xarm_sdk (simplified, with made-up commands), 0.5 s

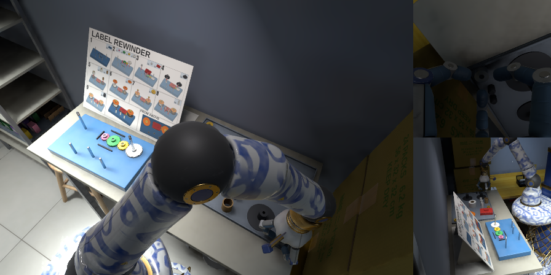R 222 -398 32, 0 0 -100, 98 21 0, 36, tips 0 -26 132, 22 13 132, -22 13 132. Camera -12 -192 756, 61 5 -79, 12 -99 4
arm.set_servo_cartesian([222.4, -397.8, 31.8, -179.9, -0.1, 102.4])
arm.set_gripper_position(213)
arm.move_thumb(0.0, -25.8, 132.2)
arm.move_index(22.1, 13.4, 132.2)
arm.move_middle(-22.3, 12.7, 132.5)

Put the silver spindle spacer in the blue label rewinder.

arm.set_servo_cartesian([225.3, -401.6, 27.5, -179.9, 0.3, 102.5])
arm.move_thumb(0.0, -25.7, 132.2)
arm.move_index(22.2, 13.5, 132.1)
arm.move_middle(-22.2, 13.1, 132.4)
